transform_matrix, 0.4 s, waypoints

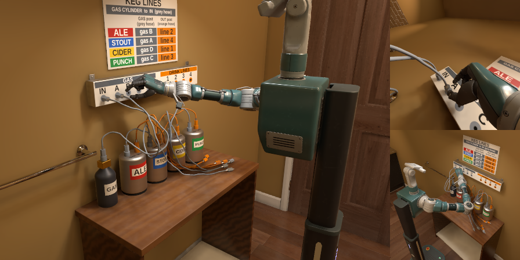R 691 -4 462, 81 45 -38, 5 58 81, 11, tips 18 29 124, 16 66 125, 6 44 67, -10 42 58, -22 41 52. Base. Camera -152 961 727, 46 -83 -32, -87 -49 1
matrix: -0.589 0.053 0.807 0.691 0.674 0.583 0.453 -0.004 -0.446 0.811 -0.379 0.462; gripper: 0.011; thumb: 0.018 0.029 0.124; index: 0.016 0.066 0.125; middle: 0.006 0.044 0.067; ring: -0.010 0.042 0.058; little: -0.022 0.041 0.052
base: 0.000 0.000 0.000

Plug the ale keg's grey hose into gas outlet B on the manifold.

matrix: -0.419 0.471 0.776 0.546 0.809 0.582 0.084 -0.052 -0.412 0.663 -0.625 0.440; gripper: 0.012; thumb: 0.015 0.027 0.124; index: 0.015 0.066 0.126; middle: 0.006 0.042 0.072; ring: -0.010 0.039 0.066; little: -0.021 0.039 0.059
